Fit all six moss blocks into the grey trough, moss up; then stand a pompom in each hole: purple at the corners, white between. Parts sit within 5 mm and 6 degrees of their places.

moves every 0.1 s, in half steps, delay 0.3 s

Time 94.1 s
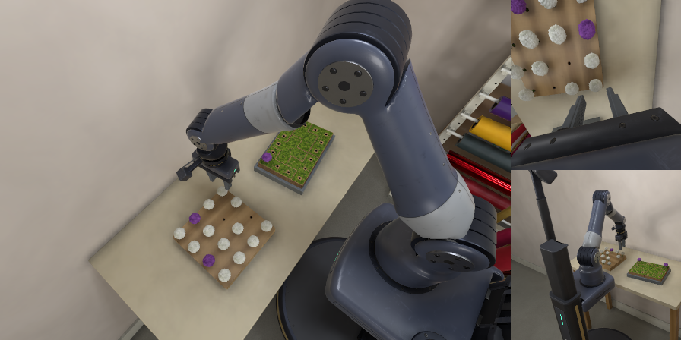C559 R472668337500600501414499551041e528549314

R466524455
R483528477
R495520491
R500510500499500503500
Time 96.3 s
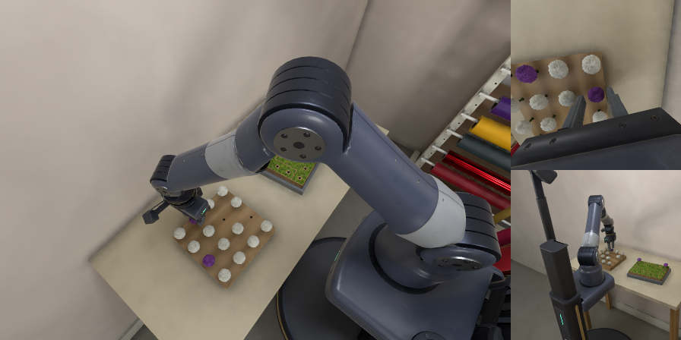C559 R456679318499600500414499551041e514559304

hold
R502498499500502500478
hold
hold
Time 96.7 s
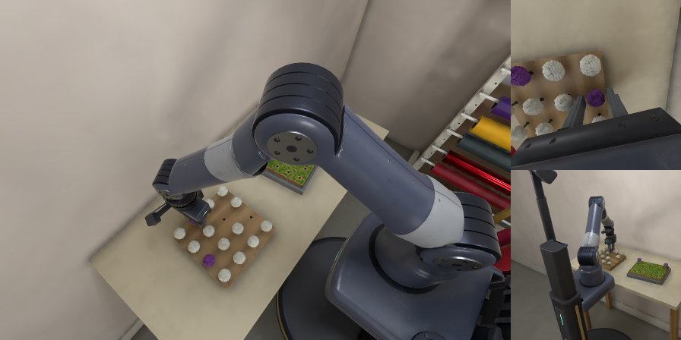C559 R456682318499600500414499551041e513561304

hold
hold
hold
R503480501
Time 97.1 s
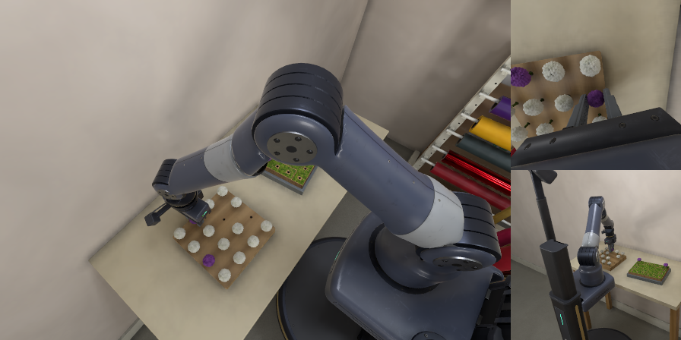C559 R456682318499600500415499552029e513561304

R503460501500498500500
R507440502
R517430506
R546438521
R579456534
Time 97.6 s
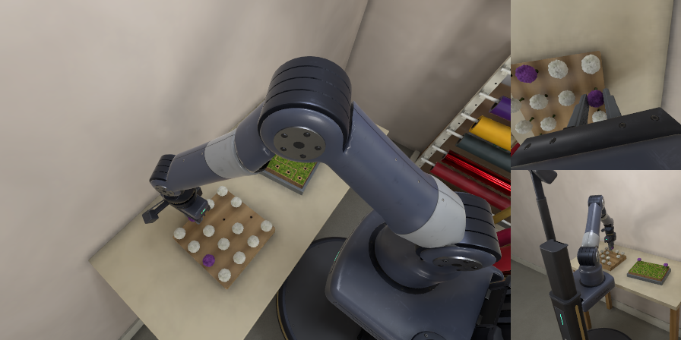C559 R456676318499600500414499551028e514559303

R605476546
R620490553
R628496557
R625498555
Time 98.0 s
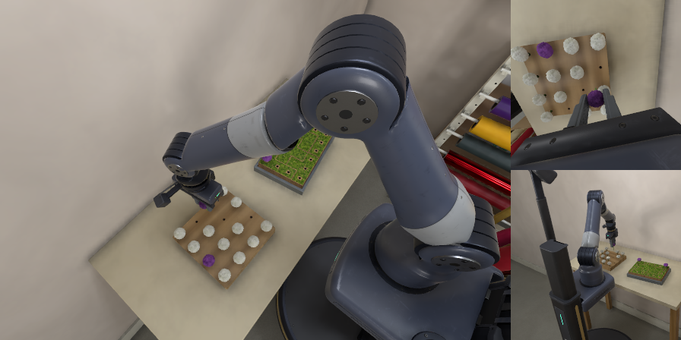C559 R468665323498600500414498551028e525548304

R625500555
R626500557
R625500555
R623500554
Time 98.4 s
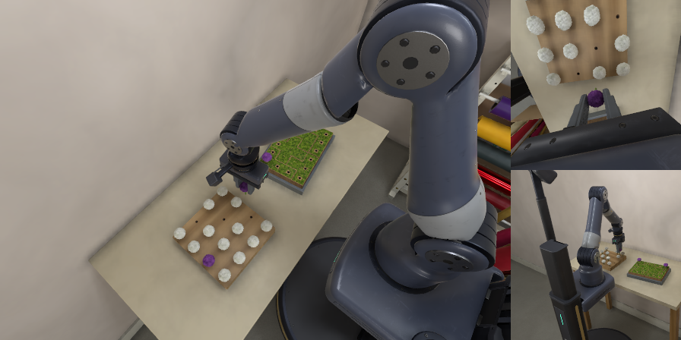C559 R495664335498600500414499551028e539539310

R608506549
R588516540
R559524527
R533528515
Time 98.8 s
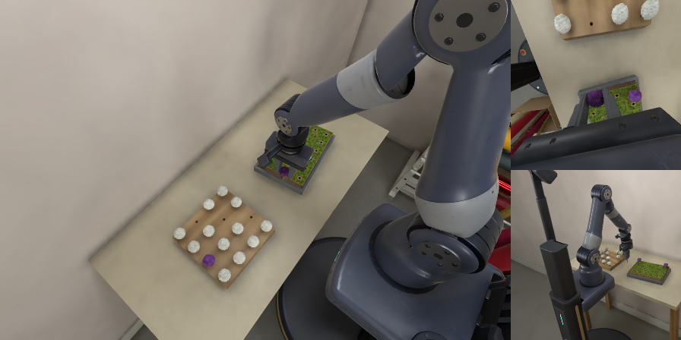C559 R522665347498600500414499552028e553534316

R514522508
R503512503
hold
R500502500
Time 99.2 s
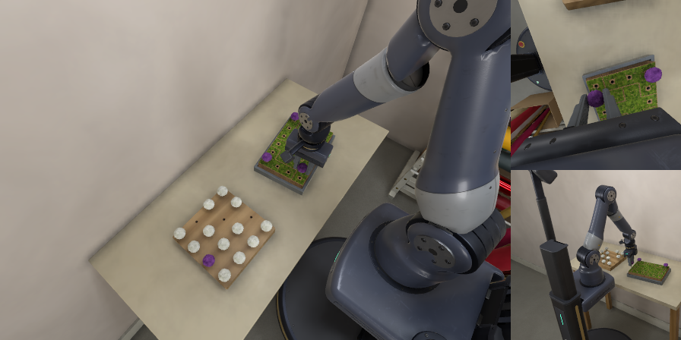C559 R533670352499600500414499552028e557535322

hold
hold
hold
hold
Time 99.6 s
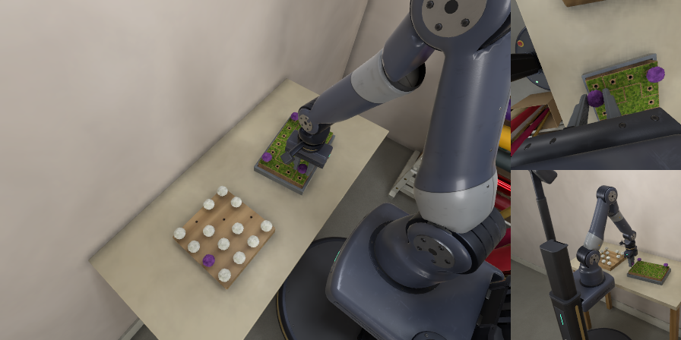C559 R533671352499600501414499551028e556536323

hold
R499500498
hold
hold
R502500499
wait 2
R500504500
R502508499
R502508499
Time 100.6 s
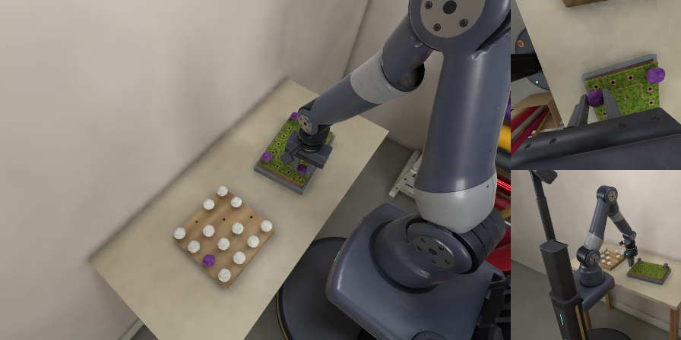C559 R533671352499600500414499551028e556536323

R500508500
R500510500
R502510499
R502510499500502500500
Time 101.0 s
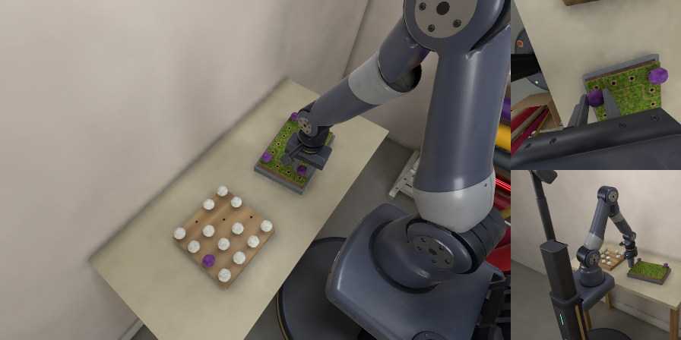C559 R533673352499600500414499551028e555537324

R500510500
R501508502
R503508501
R502510499
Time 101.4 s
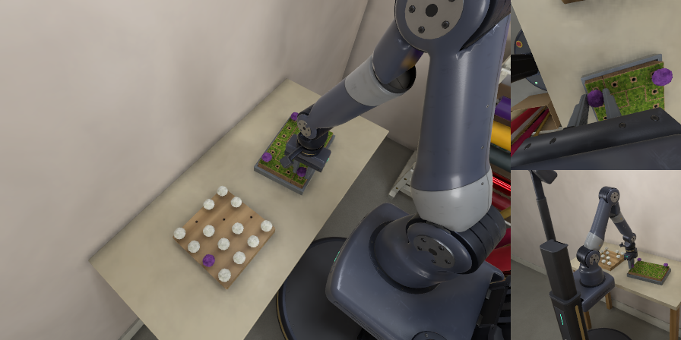C559 R533675352499600500415499552028e553538326

R502510499
R500510500
R500508500500500500510
R502506499500500500509
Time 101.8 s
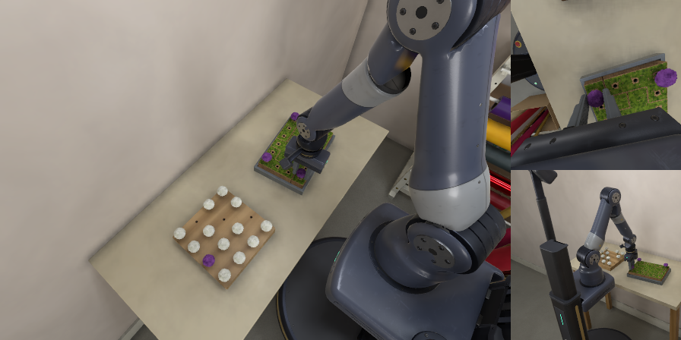C559 R533677352499600500415499552028e552540328

R502502499
hold
hold
hold
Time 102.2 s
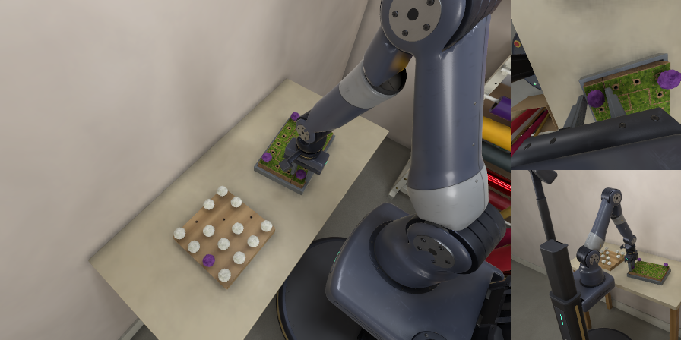C559 R533679352499600500415499552037e551541329

R502482499
R500466500
R499458498
R495460493500498500504
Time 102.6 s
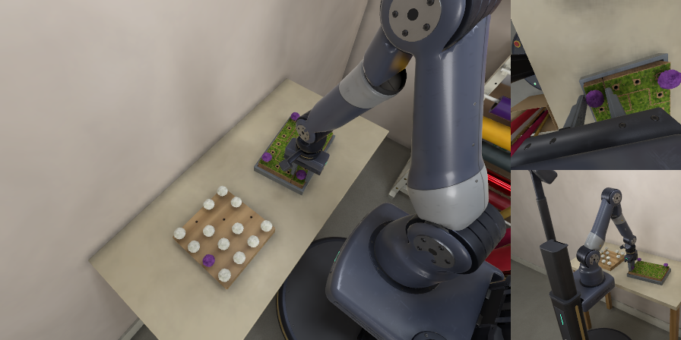C559 R533679352499600500415499552037e551541329

R481470479
R462480461
R439490440
R422496423
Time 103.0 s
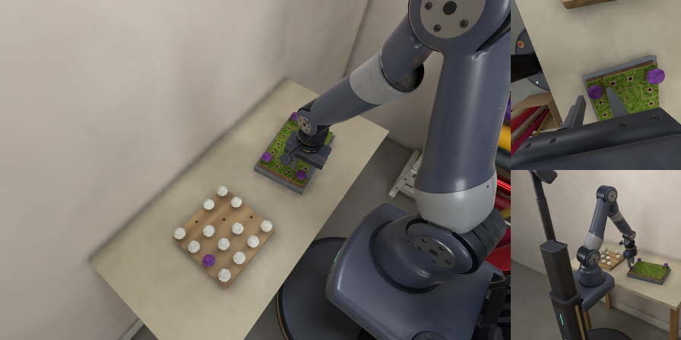C559 R532670351499600501414499552041e555536323

R412498413
R411498410
R407500407
R408500409
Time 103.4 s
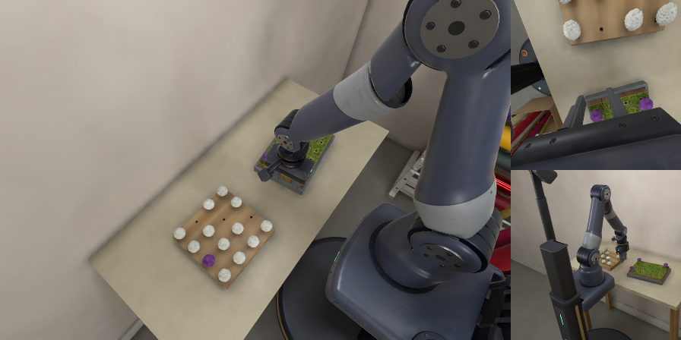C559 R517668337500600501414499551041e550535314

R408500409
R405500407
R405502407
R409502410
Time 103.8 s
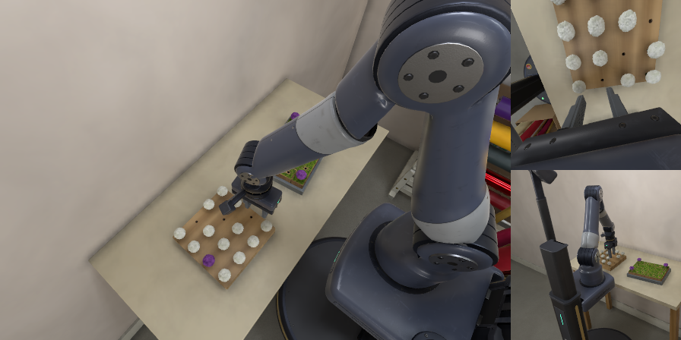C559 R497668317500600501414499551041e540537303

R421508421
R436516437
R457524459
R479526478
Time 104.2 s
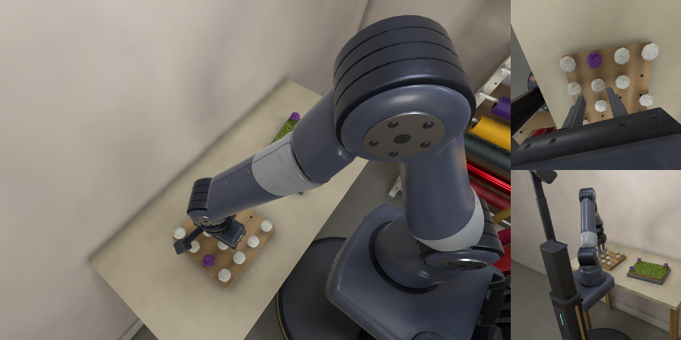C559 R476669297499600501414499551041e530542293

R493520492
R499510498
R501504502
R503502501
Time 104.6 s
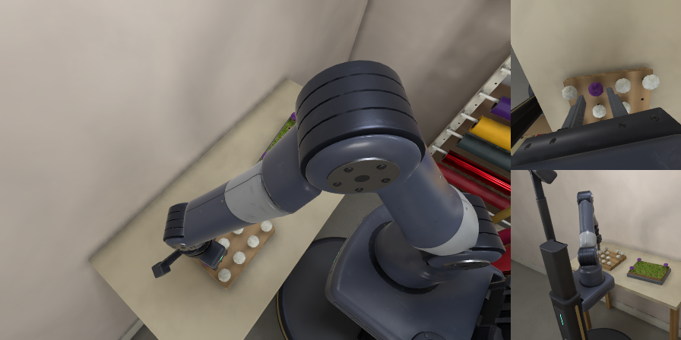C559 R468674289499600500414499551041e522548288

hold
hold
hold
hold
R503498501
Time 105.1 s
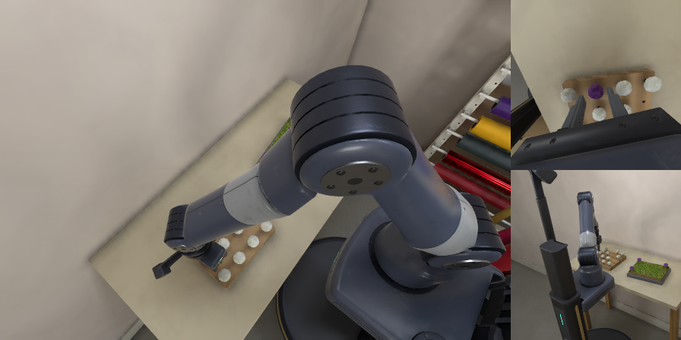C559 R468675289499600500414499551041e521550288

hold
R503498501
hold
R503498501
R503500501
R503510501
R503520501
R500526500
R500528500
R503520501
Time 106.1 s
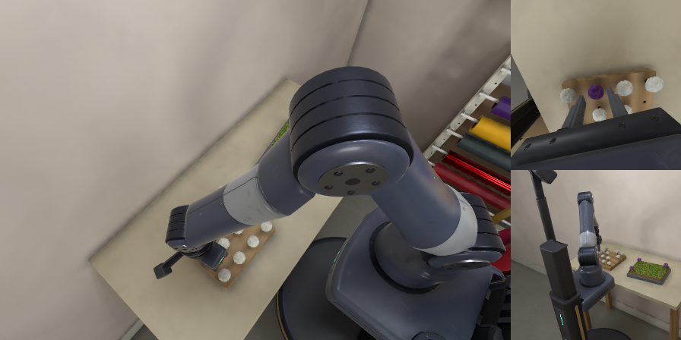C559 R468677289499600500414499551041e520550288

R503508501
hold
hold
R503498501500500500478
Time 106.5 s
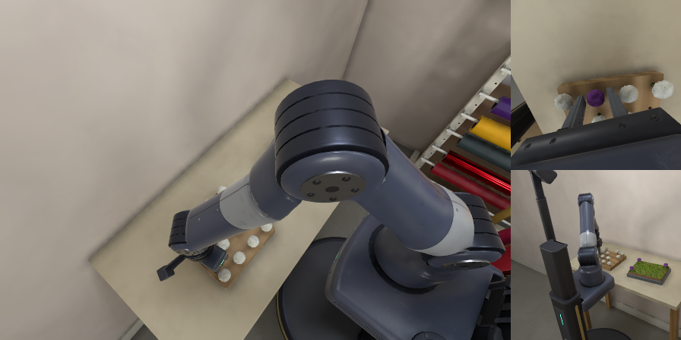C559 R468682289499600500414499551041e517553288

hold
hold
hold
hold
hold
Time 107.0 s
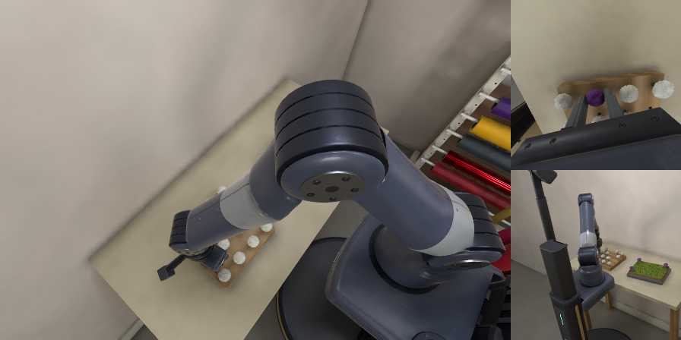C559 R468682289499600500414499551031e517553288

R502500499
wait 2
R503482501
R503464501
R503442503
R510432509
R530438534
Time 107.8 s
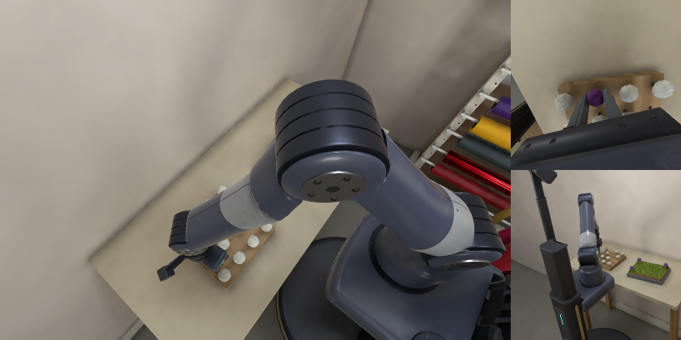C559 R468681289499600500414499551028e518553288

R553454561
R571474582
R583490595
R587498602
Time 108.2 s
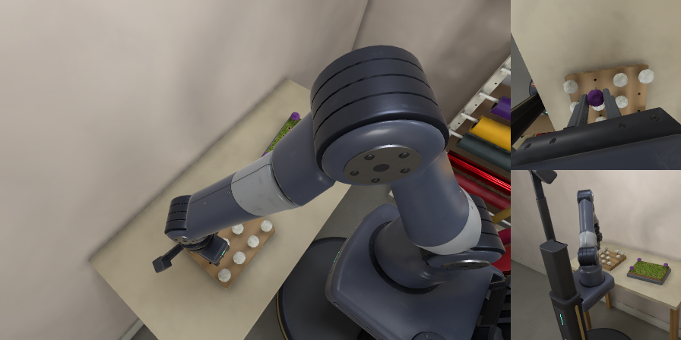C559 R471668292499600500414499551028e527544289

R587498602
R588498604
R587500602
R587500602
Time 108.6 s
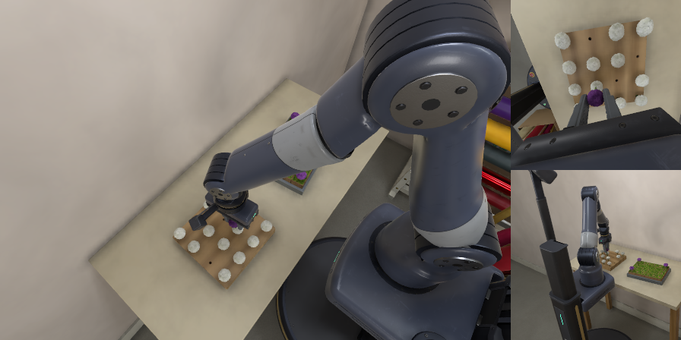C559 R488664312499600500414499552028e537538299

R587500602
R587500602
R588500604
R586500604
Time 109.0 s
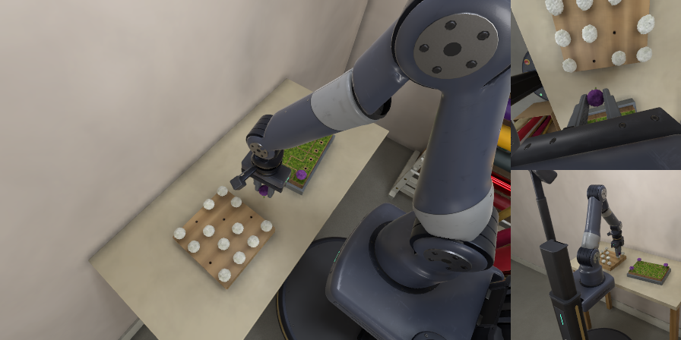C559 R507664334499600500414499552028e547535310

R586500604
R585500602
R585500602
R585500602
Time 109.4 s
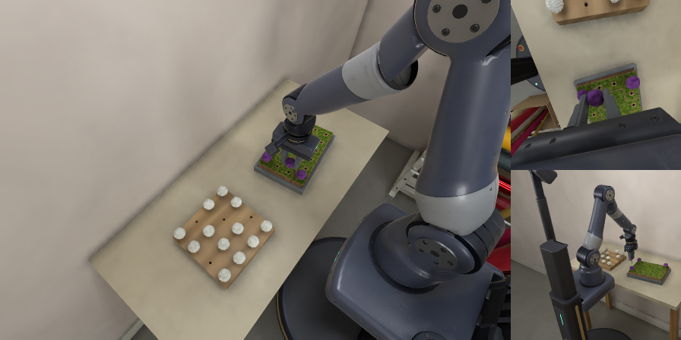C559 R526664356499600500414499552028e556535321

R585502602
R574508590502500499500
R562516573
R540524549
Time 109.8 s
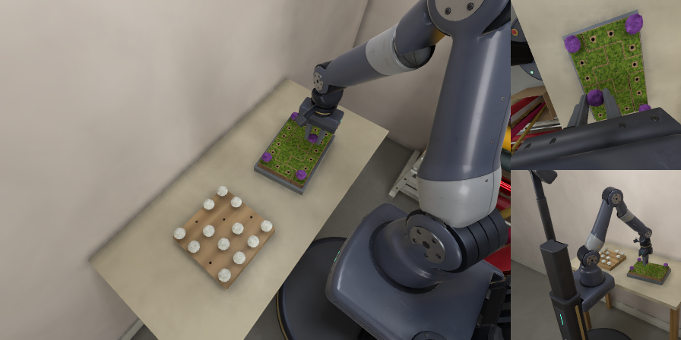C559 R545664378499600500414499552028e565538332

R521528526
R509522512
R503512503
hold
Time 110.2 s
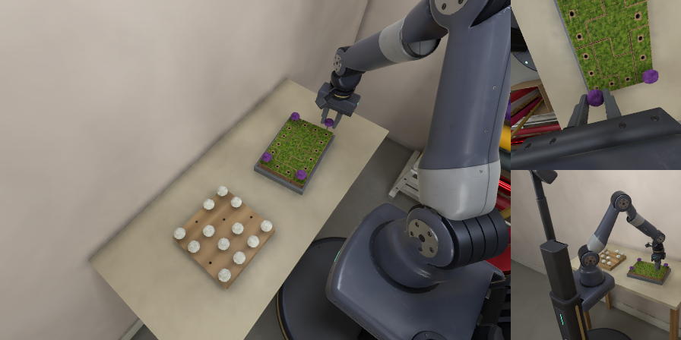C559 R558668394499600500414499552028e571543342

R499502498
hold
hold
hold
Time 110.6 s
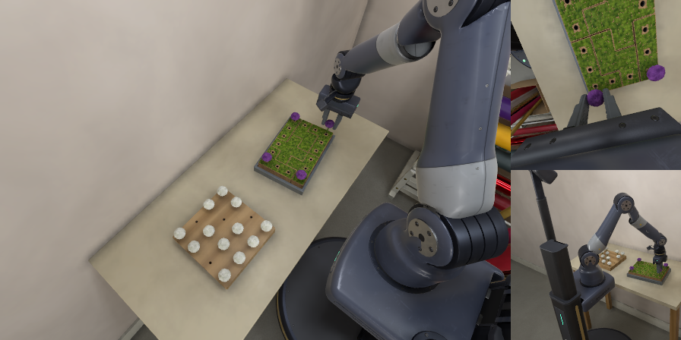C559 R559671395499600501414499552028e571545345

hold
hold
R499498498
hold
R499500498
R499500498
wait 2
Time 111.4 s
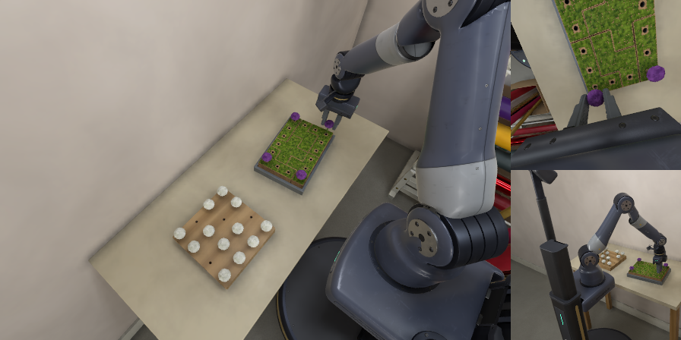C559 R559671395499600501414499552028e571545345

R502502499
R504506500
R504508500
R502508499
R499510498
R499510498
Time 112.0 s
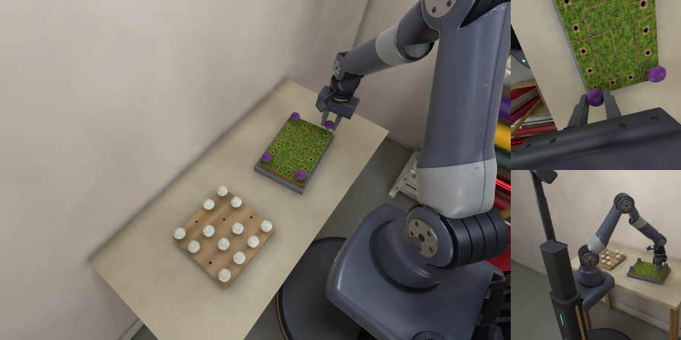C559 R559672395499600501414499552028e571546345

R500508500
R502508499502500499500
R502510499
R499510498
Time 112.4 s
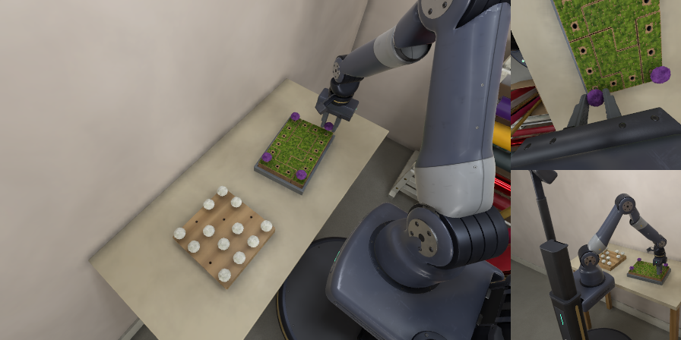C559 R559674395499600501414499552028e571547347

R499508498
R502508499
R502510499
R500508500500502500510
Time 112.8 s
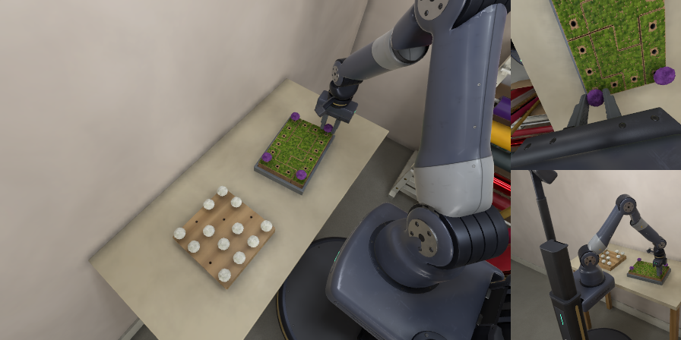C559 R559676395500600501414499552028e570548348

R500504500500500500509
hold
hold
hold
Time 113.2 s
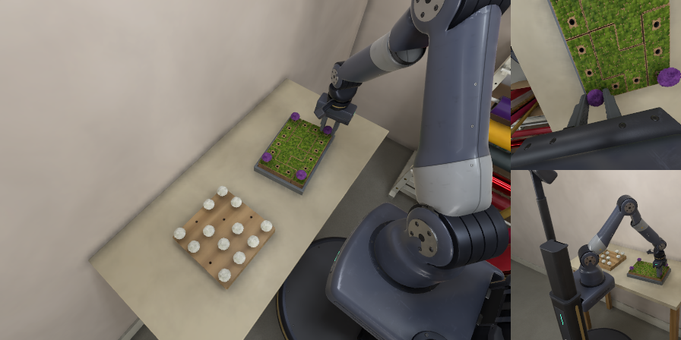C559 R559679395500600501415499552031e570549349

hold
R499484498
R499468498
R499458498
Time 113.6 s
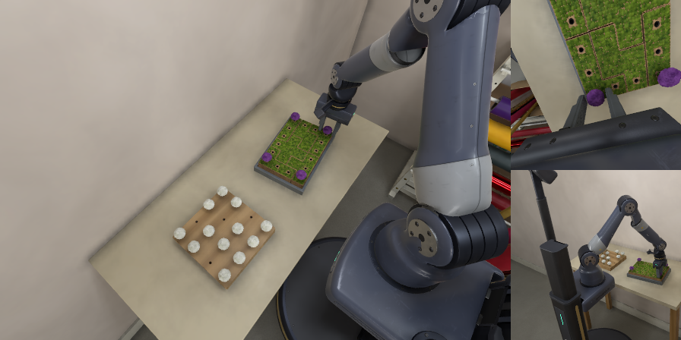C559 R560679395500600501414499552037e570549349

R498458494500502500504
R482468481
R461480465
R439490446
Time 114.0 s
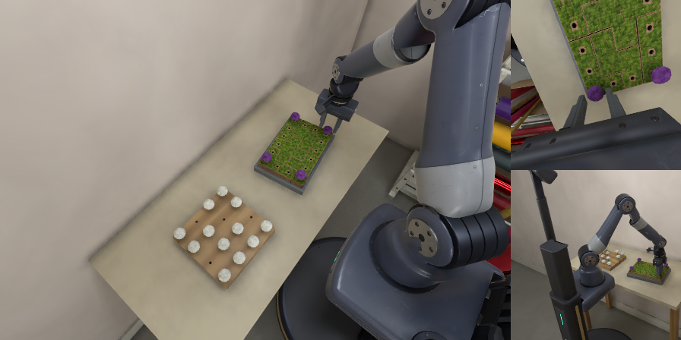C559 R559673395500600501414499552037e571546346

R423494433
R413498422
R407498417
R406500414498498501500
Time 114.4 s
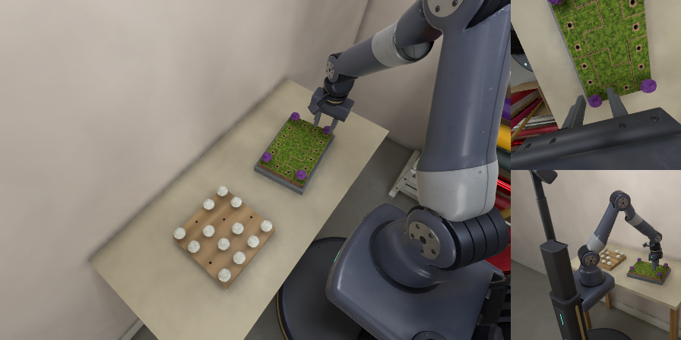C559 R551668388500600502415499552041e567542339

R406500416
R406500416
R406498416
R407498417
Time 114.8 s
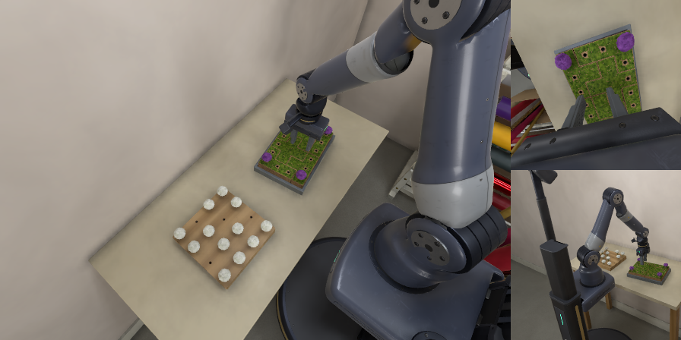C559 R531668371500600501414499552041e556539330

R404500416
R404502416
R408502419
R420510430
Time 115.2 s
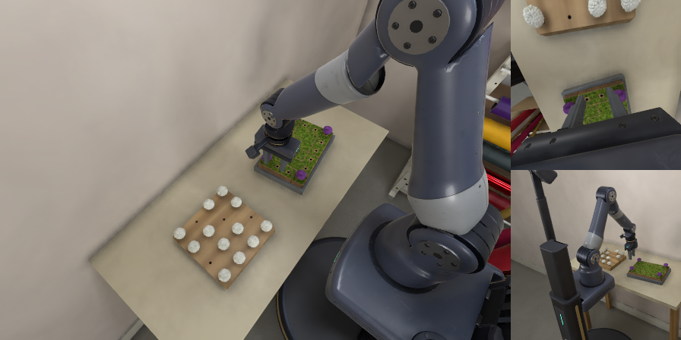C559 R510668353500600501414499552041e546539320

R437518445
R459524466
R480528482
R493520494
